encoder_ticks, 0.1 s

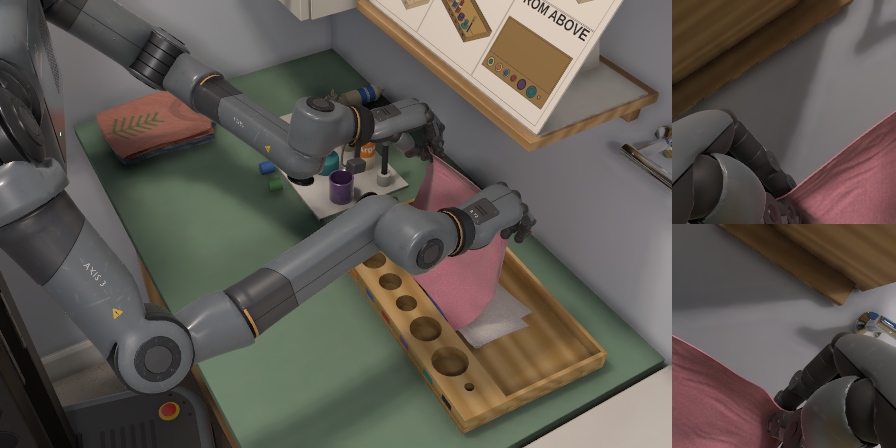R joints 18 27 -18 90 25 -26 13, 718 -204 204, 53 25 -81, 80 16 57, 0, tips 21 51 121, 25 60 127, 6 37 119, -13 48 121. L joints 37 17 -58 80 -32 -64 92, 678 -16 207, 58 -1 -81, -80 -16 -57, 0, tips 15 -40 124, 24 -49 124, 6 -50 125, -13 -47 121. Torso joints 743. Camera 261 -930 991, 19 70 -69, 96 -27 -1
2254,2350,1848,3073,2329,1748,2200,0,21,51,121,25,60,127,6,37,119,-13,48,121,2473,2238,1386,2959,1683,1316,3099,0,15,-40,124,24,-49,124,6,-50,125,-13,-47,121,743

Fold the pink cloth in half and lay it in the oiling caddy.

2256,2349,1848,3068,2329,1749,2200,0,22,76,105,22,26,112,6,38,119,-13,47,121,2476,2237,1385,2951,1677,1321,3105,0,22,-79,103,22,-27,112,6,-38,118,-12,-47,121,743
